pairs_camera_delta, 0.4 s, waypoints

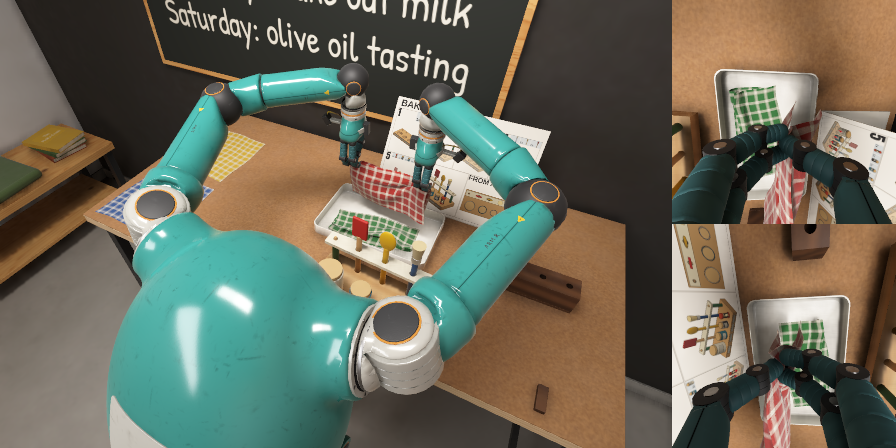R 219 -101 986, 5 64 77, -46 70 -55, 0, tips 0 -9 143, 12 4 141, -12 0 146. L 48 -168 1054, 5 64 77, 47 -69 55, 0, tips 0 4 142, 12 -4 144, -12 -1 146. Base. Camera 828, 0 -70 -71

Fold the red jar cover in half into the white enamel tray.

R: thumb thumb_x=+0 thumb_y=+21 thumb_z=-12 index index_x=+0 index_y=-6 index_z=-2 middle middle_x=+0 middle_y=-22 middle_z=-13 | L: position x=+0 y=+0 z=+0 grip=+1 thumb thumb_x=+0 thumb_y=-20 thumb_z=-12 index index_x=+0 index_y=+14 index_z=-7 middle middle_x=+0 middle_y=+22 middle_z=-13
